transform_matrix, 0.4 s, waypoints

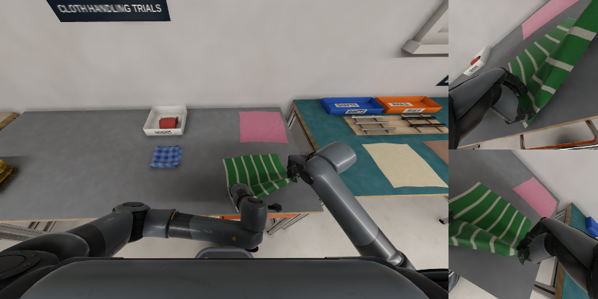R 410 -271 923, -21 -2 -98, 98 7 -21, 0, tips 15 41 124, 24 51 125, 6 55 126, -13 47 121. L 351 -74 824, 1 0 -100, -97 -25 -1, 36, tips 17 -20 124, 26 -73 125, 6 -73 125, -15 -73 121. Base. Head 0 52. Camera 125 0 1460, 62 0 -79, 0 -100 0
right matrix: -0.075 0.975 -0.207 0.410 0.997 0.072 -0.022 -0.271 -0.007 -0.208 -0.978 0.923; gripper: 0.000; thumb: 0.015 0.041 0.124; index: 0.024 0.051 0.125; middle: 0.006 0.055 0.126; ring: -0.013 0.047 0.121
left matrix: 0.253 -0.968 0.007 0.351 -0.968 -0.253 0.004 -0.074 -0.002 -0.007 -1.000 0.824; gripper: 0.036; thumb: 0.017 -0.020 0.124; index: 0.026 -0.073 0.125; middle: 0.006 -0.073 0.125; ring: -0.015 -0.073 0.121
base: 0.000 0.000 0.000
head: -0.002 0.908

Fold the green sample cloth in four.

right thumb: 0.022 0.079 0.104; index: 0.022 0.028 0.114; middle: 0.006 0.041 0.119; ring: -0.012 0.047 0.121
left matrix: 0.252 -0.968 0.007 0.351 -0.968 -0.252 0.003 -0.074 -0.001 -0.007 -1.000 0.820; index: 0.026 -0.073 0.126; middle: 0.006 -0.074 0.125
head: 0.000 0.908
